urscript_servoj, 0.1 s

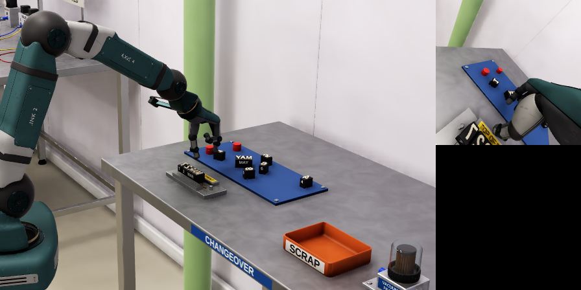R joints -28 13 109 17 -2, 547 272 75, 6 1 -100, 87 49 5, 32, tips 15 15 124, 15 79 126, 6 43 73. Torso joints 480. Camera 161 -1451 736, 22 91 -34, 97 -23 2
servoj([-0.4845, 0.2309, 1.9047, 0.3048, -0.0348])
rq_move(171)
set_thumb([0.015, 0.015, 0.124])
set_index([0.015, 0.079, 0.126])
set_middle([0.006, 0.043, 0.073])
set_torso([0.480])

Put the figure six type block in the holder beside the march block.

servoj([-0.4509, 0.3480, 1.7497, 0.3163, -0.2752])
rq_move(170)
set_middle([0.006, 0.044, 0.073])
